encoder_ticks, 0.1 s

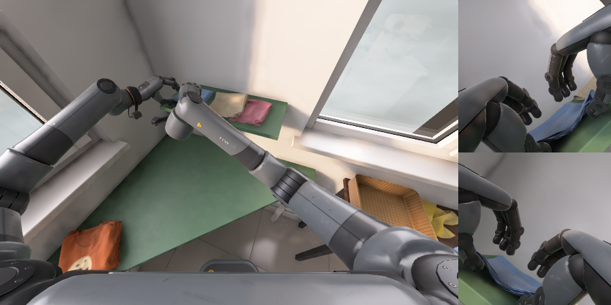R joints 52 0 -38 86 147 71 -118, 677 154 1185, 73 4 -68, 68 -9 73, 37, tips 17 19 124, 26 73 125, 6 72 125, -15 73 121. L joints 36 65 -26 92 124 -27 -49, 709 224 1186, 51 -52 -69, -51 46 -73, 37, tips 17 -19 124, 26 -72 125, 6 -72 124, -15 -72 121. Torso joints 772. Base. Head 0 50. Camera 127 0 1522, 64 0 -77, 0 -100 0
2635,2047,1612,3027,3718,2853,711,37,17,19,124,26,73,125,6,72,125,-15,73,121,2463,2785,1751,3095,3456,1746,1492,37,17,-19,124,26,-72,125,6,-72,124,-15,-72,121,772,0,0,2048,2049,2622

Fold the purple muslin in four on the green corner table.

2630,2043,1606,3043,3713,2868,707,36,17,21,124,26,73,125,6,73,124,-14,73,121,2450,2809,1753,3115,3482,1754,1484,36,17,-20,123,26,-73,124,6,-73,124,-15,-72,120,772,0,0,2048,2049,2622
